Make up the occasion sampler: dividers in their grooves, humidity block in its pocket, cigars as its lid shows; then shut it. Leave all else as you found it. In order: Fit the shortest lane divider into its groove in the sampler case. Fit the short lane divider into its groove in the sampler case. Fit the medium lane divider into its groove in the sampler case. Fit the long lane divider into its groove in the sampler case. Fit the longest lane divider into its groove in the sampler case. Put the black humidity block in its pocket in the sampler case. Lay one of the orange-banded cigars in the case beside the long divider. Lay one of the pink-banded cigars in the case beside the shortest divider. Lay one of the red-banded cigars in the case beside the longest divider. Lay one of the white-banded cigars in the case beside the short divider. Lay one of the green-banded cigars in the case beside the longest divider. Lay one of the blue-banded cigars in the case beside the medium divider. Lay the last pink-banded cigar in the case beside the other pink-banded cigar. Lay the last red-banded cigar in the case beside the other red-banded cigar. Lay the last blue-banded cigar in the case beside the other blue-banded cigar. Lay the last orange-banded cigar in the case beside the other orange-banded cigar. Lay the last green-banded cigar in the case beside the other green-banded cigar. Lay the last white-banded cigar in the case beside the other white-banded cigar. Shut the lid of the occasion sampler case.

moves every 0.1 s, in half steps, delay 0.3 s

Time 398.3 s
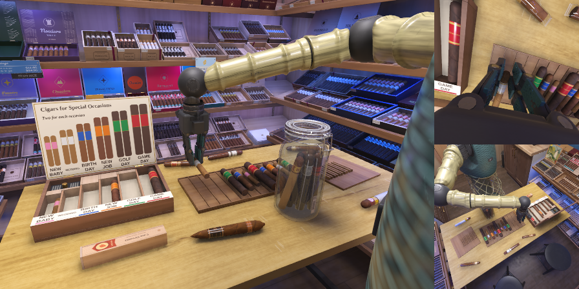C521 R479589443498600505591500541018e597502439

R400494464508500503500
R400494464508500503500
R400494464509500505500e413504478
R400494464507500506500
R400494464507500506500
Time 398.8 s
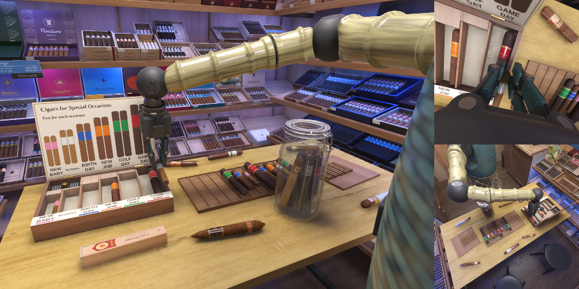C521 R449587432496599512591499541018e566501435

R398494465509500505500
R398492465508500503500
R401492466508500503500
R405494466509502505500e413512454
R411498470509502505500
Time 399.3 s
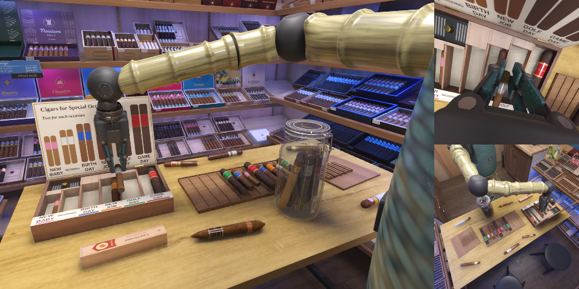C521 R425586423492598518592500540018e546502428

R433506476506500504500
R457512485
R482512494
hold
hold
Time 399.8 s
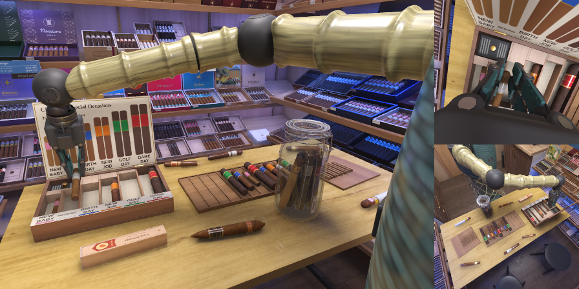C521 R401586415490597524592500539018e524504415

hold
hold
hold
hold
R502500499
hold
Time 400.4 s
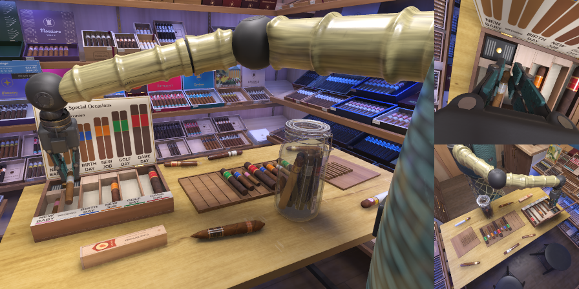C521 R399587414489596524592500539018e522505414

hold
R500500500
hold
R500506500
R502518499500498500500
R504530498
R506534498
R505530496
R505524496
